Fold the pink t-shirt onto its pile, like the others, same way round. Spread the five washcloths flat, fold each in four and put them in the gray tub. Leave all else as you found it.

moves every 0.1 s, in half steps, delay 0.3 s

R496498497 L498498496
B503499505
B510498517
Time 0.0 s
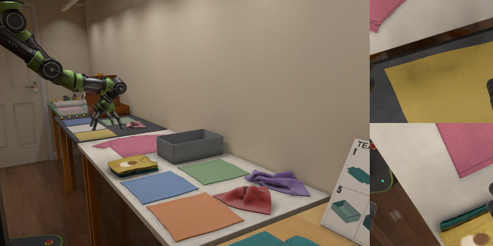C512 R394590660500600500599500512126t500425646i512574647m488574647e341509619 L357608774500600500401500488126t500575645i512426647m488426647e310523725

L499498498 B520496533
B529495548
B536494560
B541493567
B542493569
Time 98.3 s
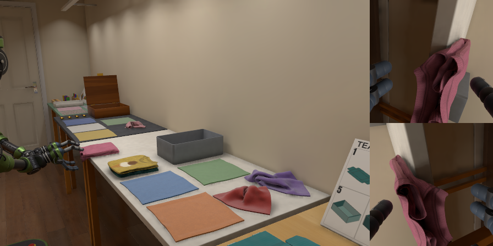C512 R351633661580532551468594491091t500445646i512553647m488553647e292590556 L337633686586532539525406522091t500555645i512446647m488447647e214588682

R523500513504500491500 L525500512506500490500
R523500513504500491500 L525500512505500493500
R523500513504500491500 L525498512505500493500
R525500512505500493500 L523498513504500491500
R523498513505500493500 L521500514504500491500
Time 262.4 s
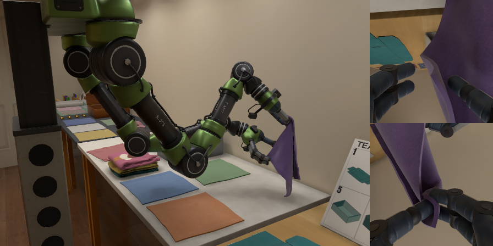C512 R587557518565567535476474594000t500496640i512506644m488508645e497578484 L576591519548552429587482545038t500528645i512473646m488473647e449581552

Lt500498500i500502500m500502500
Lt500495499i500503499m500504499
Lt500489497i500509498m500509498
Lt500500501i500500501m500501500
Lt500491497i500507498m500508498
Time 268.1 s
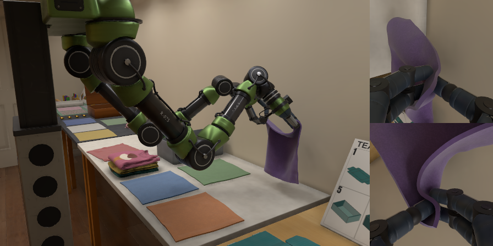C512 R600563526566567535486465593000t500496640i512506644m488507644e503573487 L581564561556582493577451540000t500504641i512493644m488494644e463572555

hold
hold
hold
hold
hold
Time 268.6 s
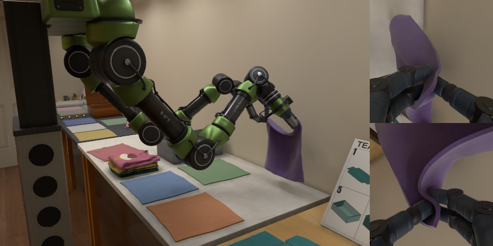C512 R600563526566567535486465593000t500496640i512506644m488507644e503573487 L581563561556583494577450540000t500504641i512493644m488494644e463571555

hold
hold
hold
hold
hold
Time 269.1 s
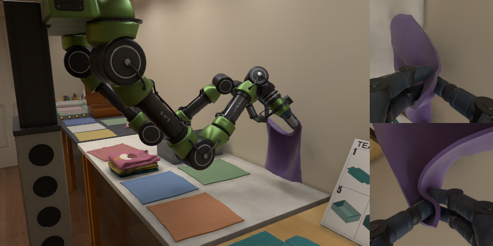C512 R600563526566567535486465593000t500496640i512506644m488507644e503573487 L581563561556583494577450540000t500504641i512493644m488494644e463571555

hold
hold
hold
hold
hold
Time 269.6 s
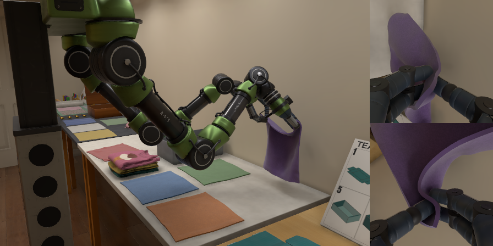C512 R600563526566567535486465593000t500496640i512506644m488507644e503573487 L581563561556583494577450540000t500504641i512493644m488494644e463571555

hold
hold
hold
hold
hold
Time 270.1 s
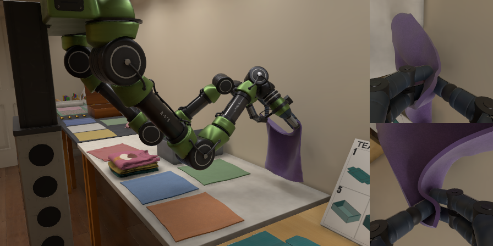C512 R600563526566567535486465593000t500496640i512506644m488507644e503573487 L581563561556583494577450540000t500504641i512493644m488494644e463571555

hold
hold
hold
R511508499505504502500 L505508513503498501500
R525520500510510501500 L512520526
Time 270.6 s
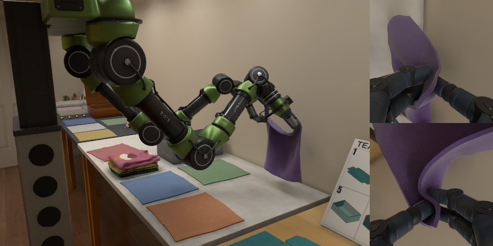C512 R600563526566567535486465593000t500496640i512506644m488507644e503573487 L581563561556583494577450540000t500504641i512493644m488494644e463571555

R536528499514512501500 L517528536505496502500
R534530500517514502500 L515530535
R520532498515512503500 L505532522504498500500
R503532496511510503500 L495534507504498498500
R490532494509508504500 L487534498505498497500
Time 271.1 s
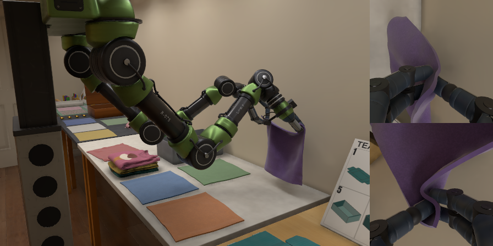C512 R605567526567565535493458591000t500496640i512506644m488507644e505572486 L584567566555583497577450540000t500504641i512493644m488494644e464571556

R485534492509508504500 L483534493504498495500
R485534492509508504500 L483534493504500495500
R485534492509508504500 L485536492
R479534491506508503500 L481536490504498498500
R473534488506506503500 L474536487504498498500
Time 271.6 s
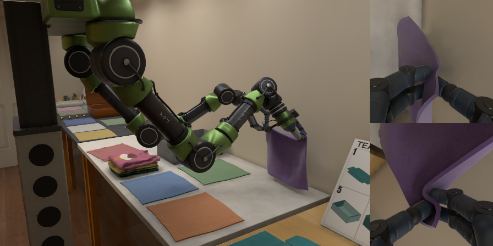C512 R605575525567565536500451587000t500496640i512506644m488507644e503575484 L583575567557582500576448539000t500504641i512493644m488494644e459575555

R469534485506506503500 L469534485505498497500
R468534483506506503500 L467532486
R469534485506506503500 L467534486503500496500
R469536485506506503500 L469536485503500496500
R469536485506506503500 L469536485
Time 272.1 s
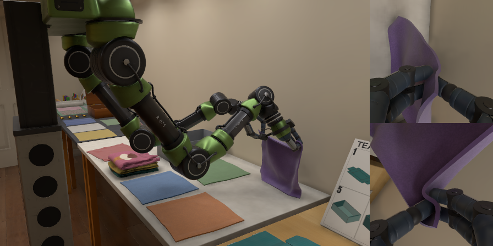C512 R600583522568564536506447585000t500496640i512506644m488507644e497579480 L578583564558581503574445538000t500504641i512493643m488494644e452580554

R469534485506506503500 L468536483504498498500
R466534484506506503500 L465534482
R463536482506506503500 L463536482504498498500
R460536481506506503500 L460536481503500496500
R459536479506506503500 L457536480503500496500
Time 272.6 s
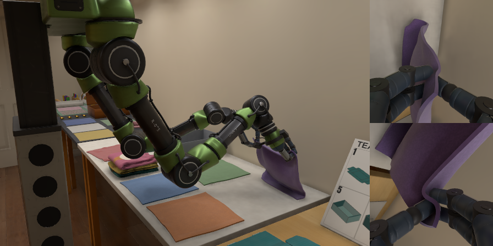C512 R594591519568564536511443581000t500496640i512506644m488507644e491584476 L572591561560580505573443538000t500504641i512493643m488494644e444585552

R459536479506506503500i500482490 L457536480503500496500
R459536479506506503500 L459536479504498498500
R460536481506506503500 L460536481504498498500
R460534481506506503500 L460538481504498498500
R460534481506506503500 L460536481
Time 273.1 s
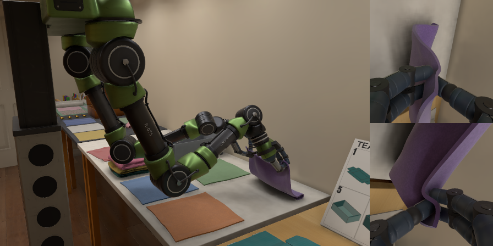C512 R585599515567565536516440578000t500496640i512506644m488507644e482589471 L563599557562578507572441537000t500504641i512494643m488494644e433589551

R459532479506508503500 L459534479503500496500
R459532479506508503500 L459532479503500496500
R459532479506506503500 L459532479
R459532479506506503500 L459532479504498498500
R460532481506506503500 L460532481504498498500
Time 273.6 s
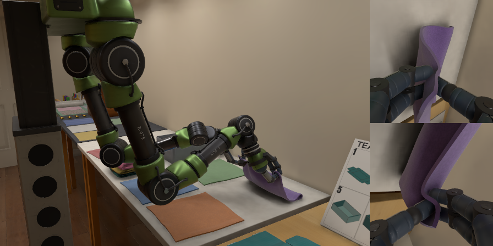C512 R577606510568564535522436574000t500496640i512506644m488507644e473592466 L555606552563577509570439536000t500504641i512494643m488494644e423592550

R460532481506506503500 L460532481
R460532481506506503500 L460532481503500496500
R459532479509506504500 L459532479503500496500
R459528479509508504500 L458530477504498495500
R457528480509508504500 L456528478
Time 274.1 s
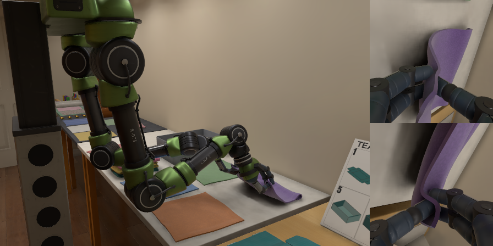C512 R569614506568565536527434570000t500497640i512506644m488507644e463594460 L547614548564576511569437536000t500504641i512494643m488494644e414594550

R456528478509508504500 L458528477505498497500
R456528478509508504500 L459528479
R460526481509508504500 L460528481504498498500
R472516486 L472518486
R485508492 L485510492501500497500
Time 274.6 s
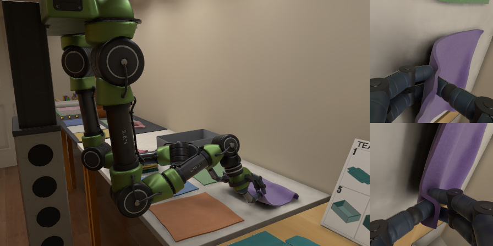C512 R560620501568564536533430563000t500497640i512506644m488507644e454595455 L538620543566574514567434534000t500504641i512494643m488494644e406595551

L495502498
hold
hold
hold
R496500497t500519489i500483491m500483491 L495500498t500480488i500516492
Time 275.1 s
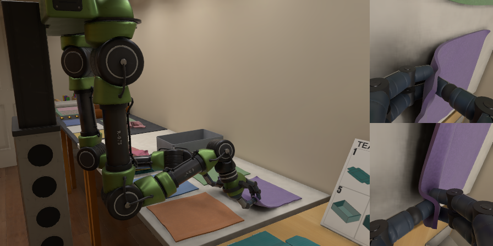C512 R557622500568564536535429561000t500497640i512506644m488507644e450595453 L535623542567573515566433534000t500504641i512494643m488494644e403595552

R494504494t500517490i500484492m500484492 L493504499t500481489i500515493m500516492
R493506492t500511495i500489495m500489495 L488506500t500487494i500511496m500511495
R493508492t500499502i500499500m500499500 L488508500t500500501i500501500m500501500
R493504495t500490505i500507502m500506502 L490504499t500510504i500494502m500494502
R494502497t500486505i500510502m500509502 L492502498t500514504i500490502m500490502
R494498497t500485504i500510501m500509501 L492500498t500515504i500490502m500490502
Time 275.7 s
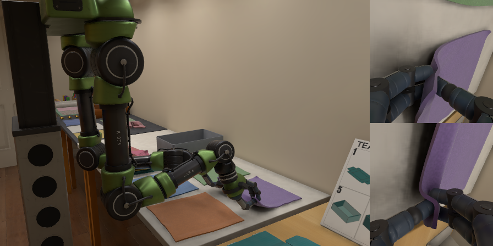C512 R556623499568564536535429561000t500496641i512507644m488507644e449595453 L534623542567573515566433534000t500504641i512493644m488493644e402595552

R494498497t500492502i500506501m500505501 Lt500508502m500493501
R492498498t500496500i500503500m500504500 L495498498
R492498498t500497499i500503500m500503500 L495498498t500502500i500497500m500497500
Rm500503500 L494498497
R494498497t500498500i500503500 L492498498i500498500m500498500
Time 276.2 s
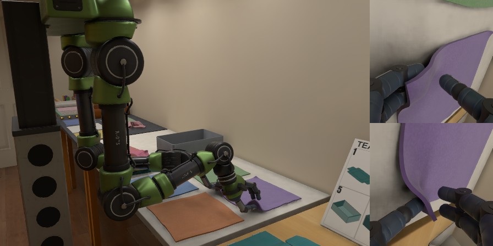C512 R555624498568564536535429561019t500481646i512517647m488517647e447595452 L532624541567573515566433534019t500519646i512483647m488483647e401595552

R486496492 L485496492t500501500
R477494487t500499500m500501500 L476494490t500501500i500499500m500499500
R471492484m500501500 L470492487i500499500m500499500
R468492483t500499500i500501500m500502500 L467492486t500502500i500498500m500499500
R468492483 L467492486m500499500
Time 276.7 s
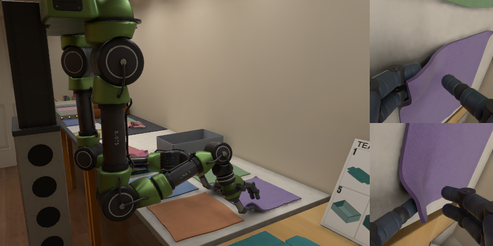C512 R554624497568564536535429561024t500478646i512520646m488520647e445595451 L531624540567573515566433534023t500521646i512480647m488480647e399595553

R468492483t500499500i500501500 L467492486m500499500
R470492482 L467492486
R471490484497498499500t500498500i500501500m500501500 L470490487501498502500t500501500i500499500m500498500
R481484490489490497500t500499500i500501500 L482482492501496506500
R494476497479482495500t500498500i500502500m500502500 L493476495500492512500t500502500i500498500
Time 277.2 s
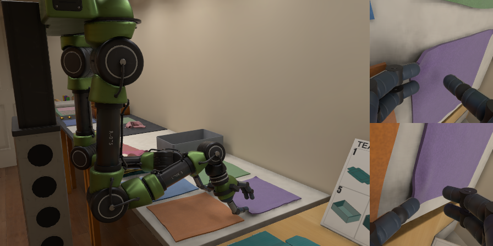C512 R547622493568564536535429561027t500477645i512521647m488522647e439594448 L524622537567573515566433534027t500523646i512478647m488479647e395595555

R503470501473474492500t500499500 L503470501499490514500
R506468503468470492500t500498500i500502500m500502500 L505468502499490514500i500498500m500499500
R505468504467470490500t500499500 L508466502500490516500
R505466504467470490500t500498500i500502500m500502500 L505466502500490516500t500501500m500498500
R504466503467470490500t500499500 L505466502500490516500i500499500
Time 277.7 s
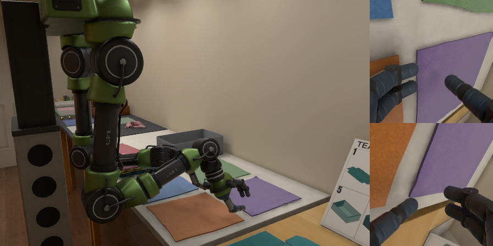C512 R545618492566566536525436572031t500475645i512523647m488523647e439594448 L521618536561577518568437537031t500525646i512477647m488477647e398595554

R505466502467470490500t500499500i500502500 L505466502500490516500t500502500i500498500m500498500
R505466504469470489500t500499500 L505468502500490516500
R505468504470470491500 L506468503500490516500i500499500
R510472506471468493500 L510472506498492513500
R515478508475464496500m500501500 L515478508497494511500m500499500
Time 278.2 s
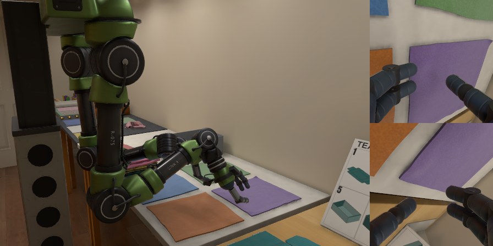C512 R546611492562571534503455589035t500474645i512526647m488525647e442594449 L523611537550584521572446543034t500526646i512475647m488475647e406595550

R521482509477462499500 L519482510496496509500
R522484511478462498500 L522484511495498507500
R522486511478462498500 L520484512497500506500
R522484511478462498500t500499500i500501500 L520484512497500506500t500501500i500499500
R521484509477462499500 L520484512497498506500
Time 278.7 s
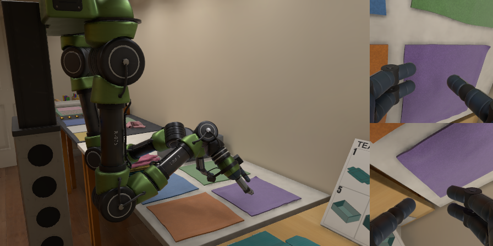C512 R549606494556575535478473594036t500473646i512526647m488526647e447595451 L526606538541588522575453547036t500527646i512474647m488474647e415594547

R521484509477460499500 L522484511495498507500
R522484511478460501500 L520484512495498507500
R522484511479460500500m500501500 L522484511495498507500m500499500
R522484511479462500500 L520484512497498506500
R520484512478462498500 L520484512497498506500
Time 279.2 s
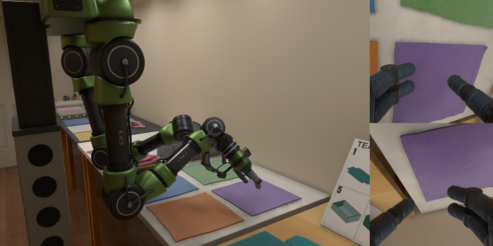C512 R554604496546581537451489586037t500472646i512527647m488526647e453595455 L531604541536591519577459549037t500528646i512473647m488474647e422592546

R520484512478462498500 L520484512497498506500
R521482514478462498500t500499500i500501500 L520484512494498506500i500499500
R522484511478462498500 L520486512495498507500
R523484513478460498500 L520484512495500507500
R520484512477460499500 L520484512497500506500
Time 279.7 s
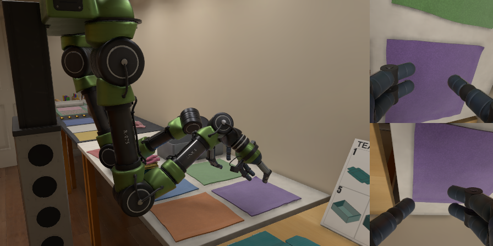C512 R559601499535587535428501569038t500472646i512527647m488527647e460594458 L536601543531593517578464552038t500528646i512473647m488473647e429590545

R521482514477460499500m500501500 L520484512497498506500t500501500m500499500
R520484512478462501500 L520486512497498506500
R520484512479462500500 L522484511495498507500
R520484512479462500500 L520484512495498507500
R521484514478462498500t500499500i500501500 L520484512497498506500i500499500
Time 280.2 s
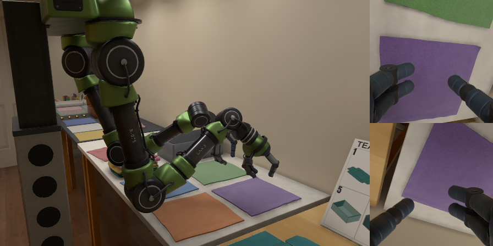C512 R564598501526592529411512544039t500471646i512528647m488527647e468593462 L540598546526595514579470554039t500528646i512472647m488472647e437587545

R521482514478462498500 L520484512496498505500
R521484514478460498500 L520486512496498505500
R520484512478460498500 L521484514495498507500
R520484512479460500500m500501500 L520484512495500507500t500501500m500499500
R520484512478462501500 L520482512495500507500
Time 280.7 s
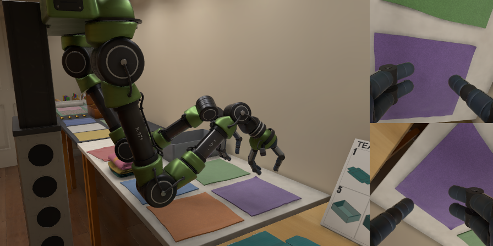C512 R569595504519596520403517515041t500470646i512528647m488528647e476591465 L545595548521597511580476556040t500529646i512472647m488472647e444584545

R520484512479464500500 L519486510497498506500
R512488509486474499500 L514488508497498504500
hold
R499496503
hold
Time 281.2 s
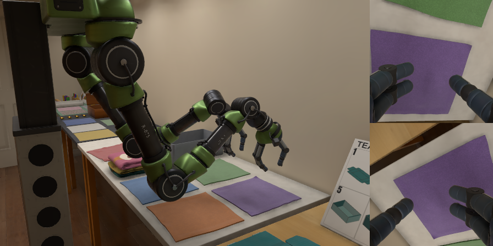C512 R574592506515598509403517484041t500470646i512529647m488529647e483589469 L550592550516598508580482557041t500530646i512472647m488471647e452580546

hold
hold
R516522509497500504500 L515522510497502504500
R532544517497498506500t500501500i500499500m500499500 L529546520497502506500m500501500
R547562524494498510500 L543562529496502509500
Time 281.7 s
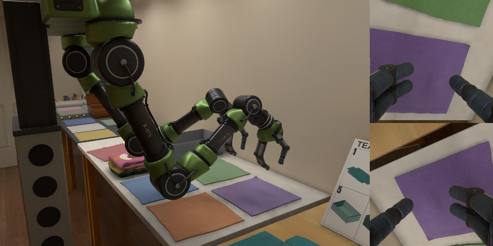C512 R574591507515598508403517480041t500470646i512529647m488529647e483588469 L551591551515598508580483557041t500530646i512472647m488471647e452580546

R551566527494498510500m500498500 L548566533494502510500t500499500i500501500
R551566527494498510500m500499500 L547566531494502510500
R548566526496498509500t500501500i500499500m500498500 L545566532494502510500m500501500
R548564526495498507500m500500499 L544564531495502507500i500501500
R550564525495498507500m500499500 L545564532495502507500t500499500i500501500m500501500
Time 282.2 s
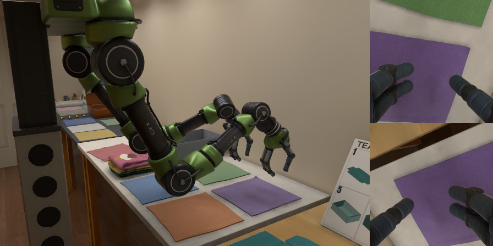C512 R582602510509599505403510479040t500471646i512528647m488528647e490585472 L558602555509599505582490557040t500529646i512472647m488472647e458576549

R551564527495498507500i500499500 L547564531495502507500
R547564524496498509500 L544564531496502509500
R533556519 L529556520497502506500
R515546510 L513546511
R501538502 L501540502
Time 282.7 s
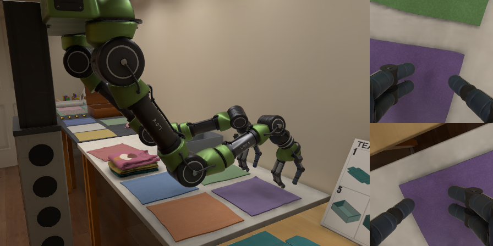C512 R593617516502600501403502477038t500472646i512527647m488527647e499579477 L568617562502600501583498556038t500528646i512473647m488473647e468567552

R496534500 L496534500
R496528500 L496528500
R498520501 L496520502
R498514501 L498512501
R498510501 L498510501
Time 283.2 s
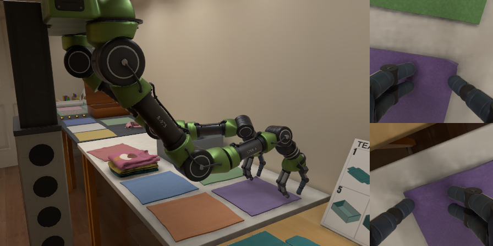C512 R596627518500600500403500476037t500472646i512527647m488526647e501578477 L571627564499600500583501555038t500528646i512473647m488473647e470565553

R497508499 Lt500500499
Lm500501499
hold
Rt500501500m500501500 Li500501500
Li500501500
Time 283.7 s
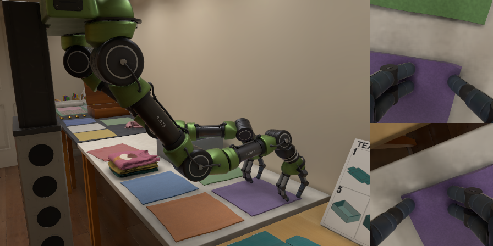C512 R596629518500600500403500476037t500472645i512526646m488526647e501578477 L571629564500600500583500555037t500528646i512473647m488473647e471564553

hold
Rt500504499i500497499m500497499 L496506500t500492498i500507499m500506499
R495508498t500512497i500491498m500491498 L495506498t500481494i500515496m500514496
R492506498t500521492i500483495m500483495 L492506498t500472488i500523492m500522493
R490506499t500529486i500476492m500476492 L492504498t500473487i500522492m500522492
R490504499t500525487i500479492m500478492 L492500498t500483492i500516495m500517495
R492500498t500513495i500487496m500486496 L492498498t500492498i500510498m500510498
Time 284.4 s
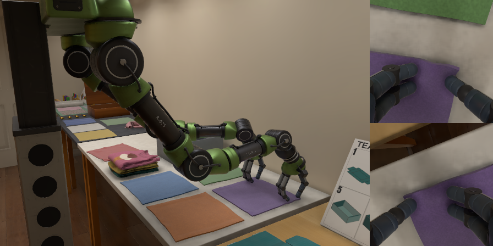C512 R596629518500600500403500477026t500479644i512522645m488522645e501578477 L571629564500600500583501555017t500516642i512482644m488481644e471564553

R492498498t500508498i500492498m500491498 L492500498t500495500i500507499m500507499
R492498498t500506500i500494500m500493499 L492500498t500495500i500505499m500506499
R492500498t500508497i500492498m500491497 L491502496t500493498i500507498m500508497
R492502498t500507498i500492498m500492498 L491502496t500494499i500506499m500507498
R490502499t500511495i500489496m500488496 L491502496t500488495i500512496m500512495
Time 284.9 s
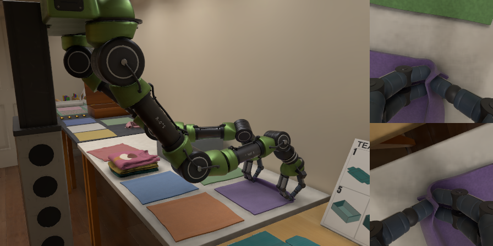C512 R595629517500600500403500477000t500493639i512510643m488510643e499579477 L570629563500600500583500555001t500508639i512490643m488489644e469566553

R490502499t500511496m500489496 L492502498
R490502499t500518490i500484492m500483492 L491504496t500481490i500518492m500518492
R490502499t500519489i500483492m500482491 L491504496t500481489m500519491
R490502499t500520489i500482492m500481491 L491504496t500480488i500519491
R490502499 L489504497m500520490
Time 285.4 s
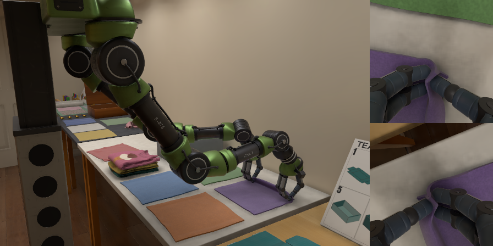C512 R594629517500600500403500477000t500493640i512509644m488509644e498580476 L569629562500600500583500555000t500507640i512491644m488490644e468567552

R492502498t500520488i500482491
Rt500521488m500481491
Lt500479488
Ri500482491
Rm500480490
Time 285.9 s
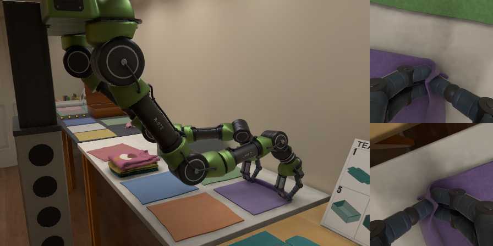C512 R593629517500600500403500477000t500494641i512508644m488509644e497581476 L568629562500600500583500555000t500507640i512492644m488490644e467568552

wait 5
R495490498 L495490498
R492476498 L492476498
R488462495501500497500 L488462495503500496500
R485456494503500494500i500481491 L485456492502502492500
R479456491506500490500 L479456491505502488500
R475458488507500487500 L475458488507502487500
R472460486506502485500 L474462487508502486500
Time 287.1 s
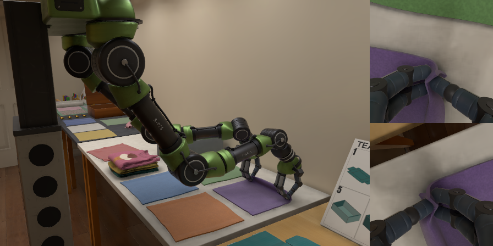C512 R592625516501600501403501477000t500494641i512508644m488509644e496582475 L567626561501600501583499555000t500507641i512491644m488490644e464570552

R471464484507502487500 L471466484508502486500
R467468481507502487500 L466468484508502486500
R464470481508502486500t500522487 L463470482507502487500
R462474480508502485500 L462474480507502487500i500519491
R459478479508502486500 L459478479508502486500
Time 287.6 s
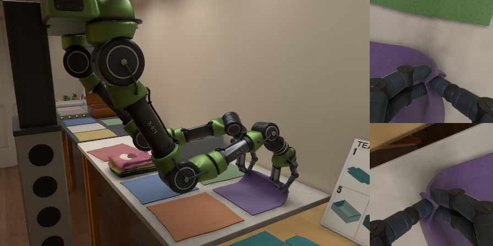C512 R587617514510599505403511478000t500494641i512508644m488509644e487587471 L562617558511599506584488553000t500507641i512492644m488490644e455578550

R459484479507500487500 L458484477508502486500
R458488477507500487500 L459488479508502486500
R458494477506502485500 L459494479508502486500
R459498479508502485500 L459498479507502487500
R459502479508502486500 L459504479507502487500
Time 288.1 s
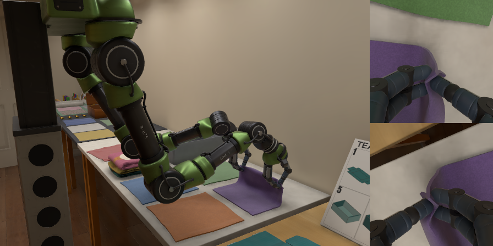C512 R579612509520597511405522480000t500494641i512508644m488509644e475591465 L555612554521597511583476551000t500507641i512492644m488490644e444584547

R460506481508502486500 L462508480508502486500
R463512482508502486500 L463514482508502486500
R465516482508500485500 L465516482508502485500
R469522485508500486500m500480490 L469522485508502485500t500478487
R472526486507502487500 L473526488508502485500
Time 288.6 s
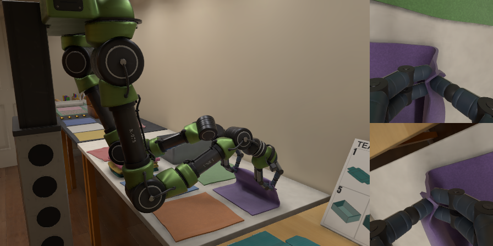C512 R571612505531594516407533483000t500494641i512508644m488509644e461594459 L547613550530594516581465548000t500507641i512492644m488491644e432589547

R477530487507502487500 L478530489508502486500
R481532490508502485500 L481532490507502487500
R485536494508502485500 L485536492507502487500
R488536495508502485500 L488536495507502487500
R492526498 L492526498506502490500
